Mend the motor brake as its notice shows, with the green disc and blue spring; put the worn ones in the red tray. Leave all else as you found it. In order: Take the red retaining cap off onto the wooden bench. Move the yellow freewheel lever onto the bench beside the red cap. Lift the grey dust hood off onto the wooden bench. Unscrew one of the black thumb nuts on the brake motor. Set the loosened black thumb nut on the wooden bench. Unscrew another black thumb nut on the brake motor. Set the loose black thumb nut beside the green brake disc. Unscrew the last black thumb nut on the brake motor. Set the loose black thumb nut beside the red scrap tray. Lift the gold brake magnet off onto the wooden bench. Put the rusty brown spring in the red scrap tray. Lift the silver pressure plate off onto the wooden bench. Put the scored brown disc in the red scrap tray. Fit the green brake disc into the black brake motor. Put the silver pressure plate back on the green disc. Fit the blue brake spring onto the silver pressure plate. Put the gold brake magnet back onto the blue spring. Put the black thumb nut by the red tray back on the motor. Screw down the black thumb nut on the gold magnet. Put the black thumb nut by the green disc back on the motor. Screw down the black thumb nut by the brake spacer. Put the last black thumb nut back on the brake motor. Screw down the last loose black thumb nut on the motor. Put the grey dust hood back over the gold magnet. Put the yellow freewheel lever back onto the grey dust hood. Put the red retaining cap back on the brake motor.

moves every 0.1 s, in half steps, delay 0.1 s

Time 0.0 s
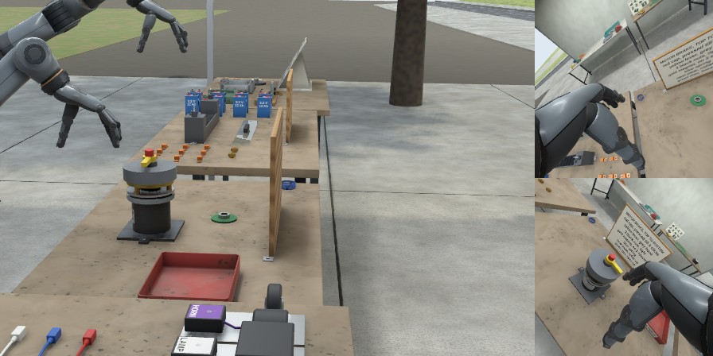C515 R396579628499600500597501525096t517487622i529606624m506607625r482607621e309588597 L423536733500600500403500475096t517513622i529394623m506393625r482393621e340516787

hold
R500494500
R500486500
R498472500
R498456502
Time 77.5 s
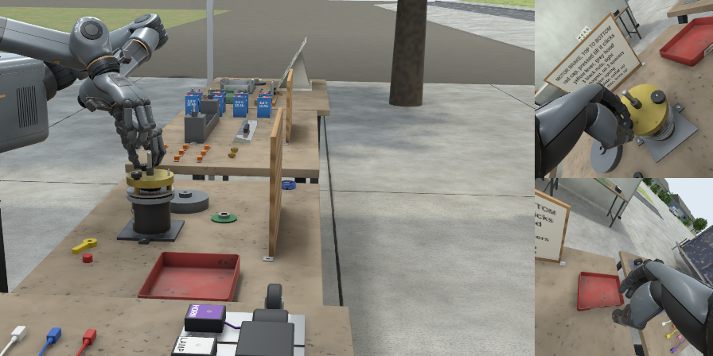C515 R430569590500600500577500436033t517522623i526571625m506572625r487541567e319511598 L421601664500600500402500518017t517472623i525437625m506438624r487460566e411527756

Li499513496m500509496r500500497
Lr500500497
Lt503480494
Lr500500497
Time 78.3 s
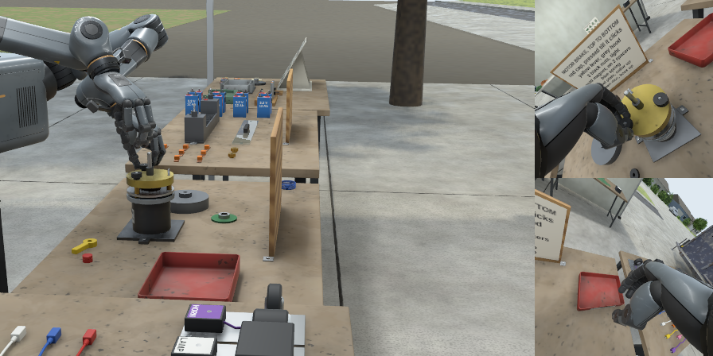C515 R430569590500600500577500436033t517522623i526571625m506572625r487541567e319511598 L421601664500600500400500501016t516471623i525438625m506439624r487459559e411527753

L498500500500424502500r500499498
L498500500500424502500t504477492i499515495m500510496e492502436
L498500500500430500500t504474490i499517494m500512495r500499499e486494441
L498500500502458500500t504471489i498518493m500513494
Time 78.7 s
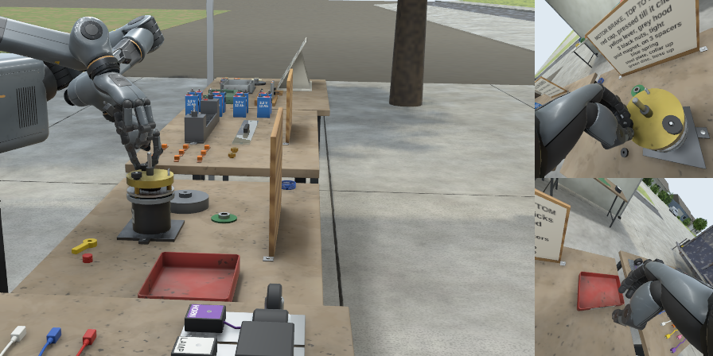C515 R430569590500600500577500436033t517522623i526571625m506572625r487541567e319511598 L421601664500600499416500446016t517470623i525437625m506439624r487458557e410527739

L498500500502486500500t503474490i499517494m500511495
Lt503478492i499515495m500510496
Lt503476491i499516494
Lt502481494i499513496m500508497
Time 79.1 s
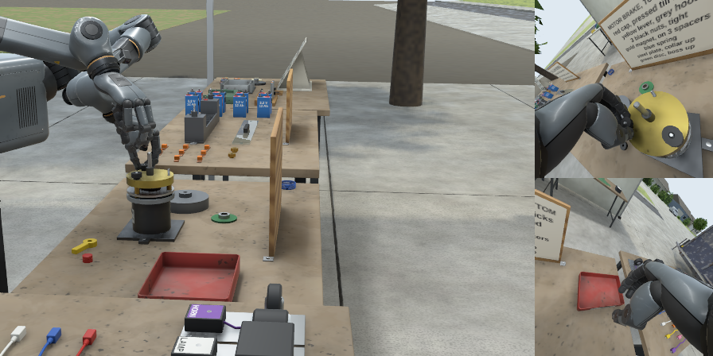C515 R430569590500600500577500436033t517522623i526571625m506572625r487541567e319511598 L421601664500600500423500436015t517470623i525437625m506439624r486457556e409526734

Lt501493499i500505499m500503499
Lt500501500i500499500m500500499
Lt500501500i500499500m500499500
Lt500501500i500498500m500498500
Lt500502500i500498500m500498500
Lt500506500i501494500m500494500r500501502
Lt500506500i501492499m500492500r500501505
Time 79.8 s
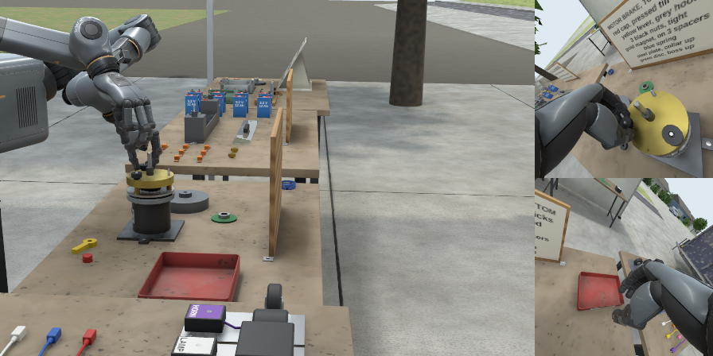C515 R430569590500600500577500436033t517522623i526571625m506572625r487541567e319511598 L421601664500600500423500436022t517473623i525434626m506436624r486457556e409526734

Lt500504500i501495499m500494500r500501505
Lt500501500i500499499r500501505
L500500500500504500500i500501500r500501505
L500500500500526500500r500501505
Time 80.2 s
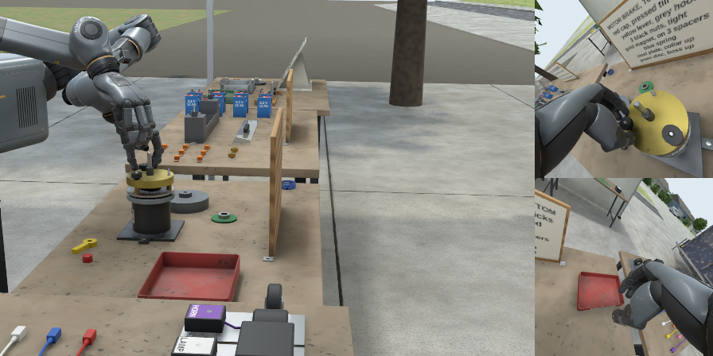C515 R430569590500600500577500436033t517522623i526571625m506572625r487541567e319511598 L421601664500600500423500437033t517478623i526428624m506429624r487459562e409526734

L500498500500552500500e504488538
L500498502500562500500
L502498502498558500500
L510500503498536500500
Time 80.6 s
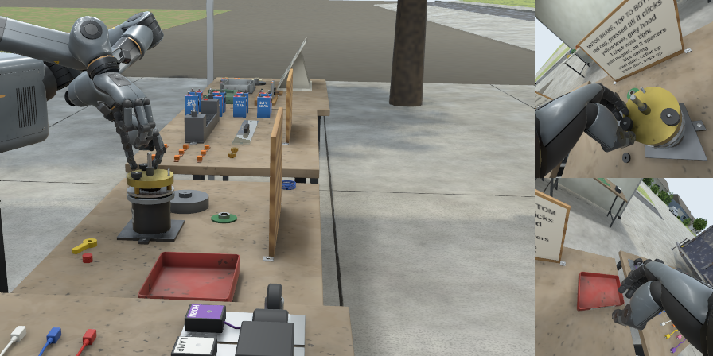C515 R430569590500600500577500436033t517522623i526571625m506572625r487541567e319511598 L421601664500600501405500469032t517478623i526429625m506429624r487460566e410525741

L520498502
L523500490500502500500
L518500476
L483500469t501494500
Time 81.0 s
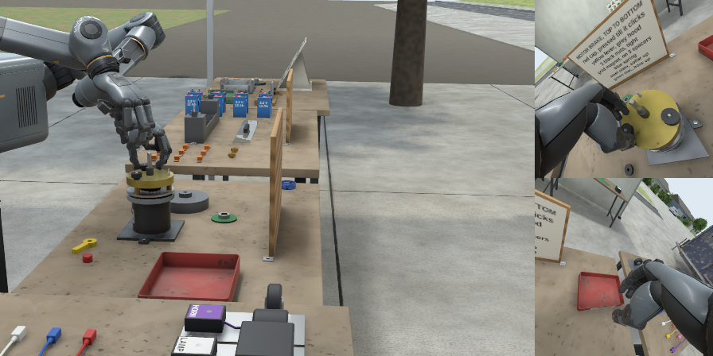C515 R429569590500600500577500436033t517522623i526571625m506572625r487541567e319511598 L424600663500600500402500481037t516483624i526429625m506429624r487460566e411526746

L451500473t501493500e492492463
L458500502t501497500e493488491
L479498534t501500500
L483500552t500501500m500507499
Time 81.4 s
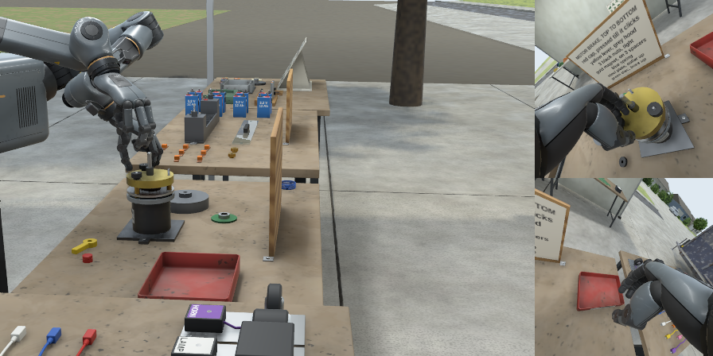C515 R430570590500600500577500436033t517522623i526571625m506572625r487541567e319511598 L418600660501600500402501480035t517476624i526429625m506421626r487460566e410524741

L487500550m500510498
L519502532i499507499
L553500509i499509499m500501500
L543500486m500498501
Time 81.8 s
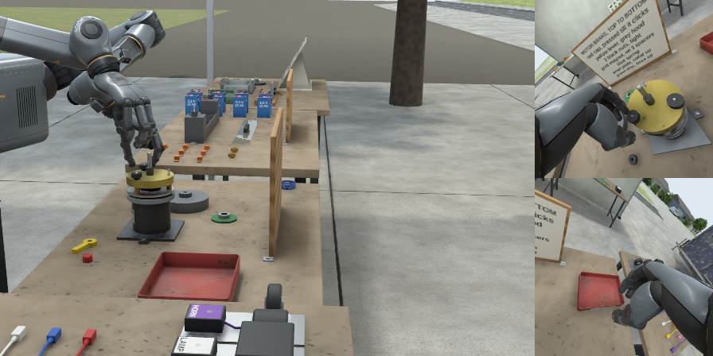C515 R429569590500600500577500436033t517522623i526571625m506572625r487541567e319511598 L420600668500600500402500480031t517477624i526428625m506431624r487460566e410524749

L513502473i500501500
L507500467i500499500m500499500
L511500467t505495500e497498468
L485500465t505493499
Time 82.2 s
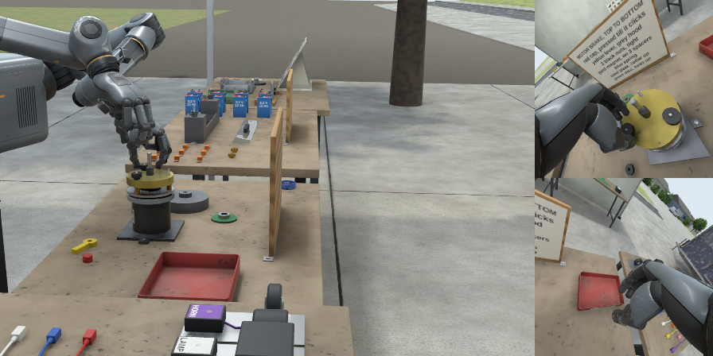C515 R429569590500600500577500436033t517522623i526571625m506572625r487541567e319511598 L424600663500600500402500480037t514483624i526430625m506429625r487460566e411526746

L453500472t504492499
L456500502t500498500
L479498534t499501500
L485500552
